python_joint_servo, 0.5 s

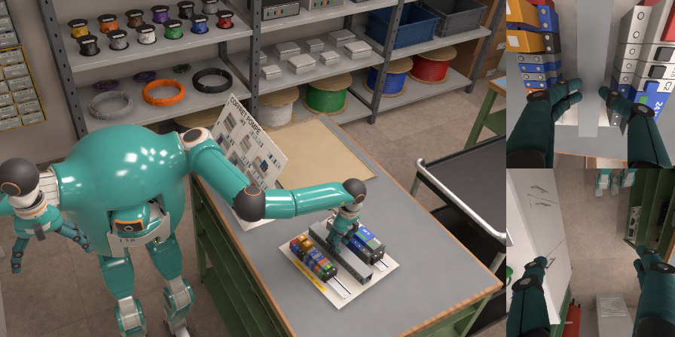R joints 142 78 -75 99 129 -115 -28, 377 -225 386, 0 0 -100, 0 100 0, 126, tips 0 -75 146, 12 74 147, -12 74 147. L joints 116 24 113 88 81 83 14, 436 550 69, 0 0 -100, -17 99 0, 23, tips 0 20 146, 12 -20 147, -12 -20 147. Torso joints 438. Base. Camera 1123 -130 1215, -66 35 -67, 45 89 2
right.servo_j([2.474, 1.359, -1.310, 1.720, 2.248, -2.014, -0.496])
right.gripper.move(0.126)
right.move_thumb(0.000, -0.075, 0.146)
right.move_index(0.012, 0.074, 0.147)
right.move_middle(-0.012, 0.074, 0.147)
left.servo_j([2.024, 0.415, 1.968, 1.532, 1.421, 1.453, 0.247])
left.gripper.move(0.023)
left.move_thumb(0.000, 0.020, 0.146)
left.move_index(0.012, -0.020, 0.147)
left.move_middle(-0.012, -0.020, 0.147)
torso.move(0.438)
base.move(0.000, 0.000, 0.000)

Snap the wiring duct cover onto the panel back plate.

right.servo_j([2.472, 1.361, -1.310, 1.721, 2.248, -2.013, -0.498])
left.servo_j([2.127, 0.353, 1.887, 1.577, 1.345, 1.533, 0.281])
left.gripper.move(0.032)
left.move_thumb(0.000, 0.028, 0.146)
left.move_index(0.012, -0.027, 0.147)
left.move_middle(-0.012, -0.028, 0.147)
